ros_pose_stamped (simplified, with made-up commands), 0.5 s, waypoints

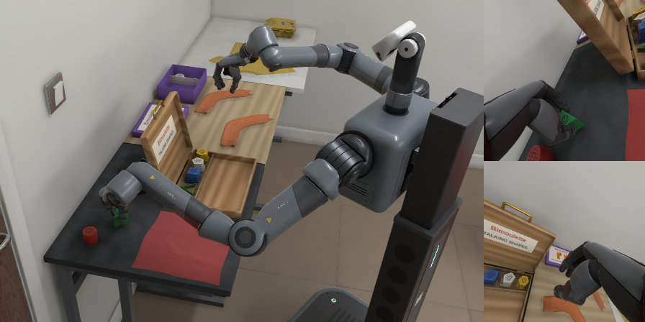R 609 41 300, 5 0 -100, 99 13 5, 27, tips 17 25 124, 25 69 125, 6 68 124, -13 41 67. L 610 514 51, 9 -3 -100, -95 31 -9, 21, tips 17 -23 124, 25 -64 124, 6 -57 125, -13 -41 59. Base. Camera -396 1210 1102, 50 -64 -58, -76 -65 5
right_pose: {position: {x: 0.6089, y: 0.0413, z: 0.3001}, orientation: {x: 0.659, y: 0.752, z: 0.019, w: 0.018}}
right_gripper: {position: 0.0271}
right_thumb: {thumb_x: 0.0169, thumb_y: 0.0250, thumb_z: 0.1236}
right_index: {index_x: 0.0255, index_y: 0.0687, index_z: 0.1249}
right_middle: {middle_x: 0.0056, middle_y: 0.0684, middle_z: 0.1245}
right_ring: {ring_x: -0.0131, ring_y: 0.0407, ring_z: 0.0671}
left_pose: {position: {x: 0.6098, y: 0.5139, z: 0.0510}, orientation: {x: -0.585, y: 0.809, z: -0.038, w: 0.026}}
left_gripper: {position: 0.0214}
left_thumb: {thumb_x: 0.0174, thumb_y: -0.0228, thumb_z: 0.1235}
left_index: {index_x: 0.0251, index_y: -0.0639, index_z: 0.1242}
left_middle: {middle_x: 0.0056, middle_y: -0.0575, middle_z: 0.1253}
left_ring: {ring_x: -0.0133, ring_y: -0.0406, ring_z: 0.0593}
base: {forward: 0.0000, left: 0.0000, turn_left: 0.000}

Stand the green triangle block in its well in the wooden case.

right_pose: {position: {x: 0.6090, y: 0.0411, z: 0.3000}, orientation: {x: 0.659, y: 0.752, z: 0.019, w: 0.018}}
right_gripper: {position: 0.0269}
right_thumb: {thumb_x: 0.0170, thumb_y: 0.0254, thumb_z: 0.1236}
right_index: {index_x: 0.0251, index_y: 0.0681, index_z: 0.1249}
right_middle: {middle_x: 0.0056, middle_y: 0.0680, middle_z: 0.1244}
right_ring: {ring_x: -0.0132, ring_y: 0.0407, ring_z: 0.0672}
left_pose: {position: {x: 0.5910, y: 0.4821, z: 0.0659}, orientation: {x: -0.643, y: 0.764, z: -0.040, w: 0.033}}
left_gripper: {position: 0.0065}
left_thumb: {thumb_x: 0.0181, thumb_y: -0.0354, thumb_z: 0.1208}
left_index: {index_x: 0.0250, index_y: -0.0586, index_z: 0.1227}
left_middle: {middle_x: 0.0056, middle_y: -0.0501, middle_z: 0.1216}
left_ring: {ring_x: -0.0133, ring_y: -0.0416, ring_z: 0.0570}
